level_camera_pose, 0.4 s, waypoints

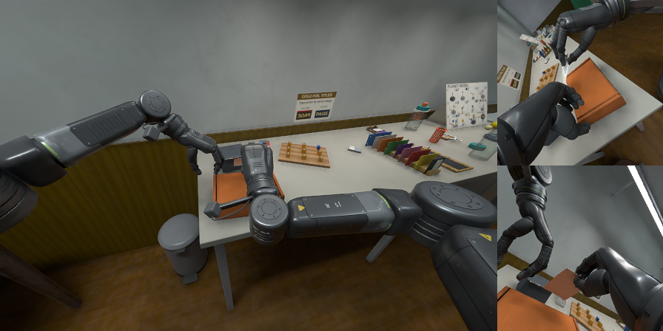R -4 258 409, -8 50 86, -8 -87 50, 0, tips 15 42 123, 22 53 125, 4 53 125, -12 49 121, -28 51 109. L -130 311 422, 2 100 0, -99 2 -15, 36, tips 15 -21 125, 21 -72 125, 4 -72 125, -12 -73 122, -28 -75 110. Base. Camera 445, 0 57 82, 100 0 0
R499564352492550586492413550000t500500500i500500500m500500500r500500500l500500500 L468578356502600500401502485036t500500500i500500500m500500500r500500500l500500500 B500500500

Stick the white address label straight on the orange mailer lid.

R499574351492550586494413550000t502510495i498492496m500496498 L468578356502600501401502485036r500499500
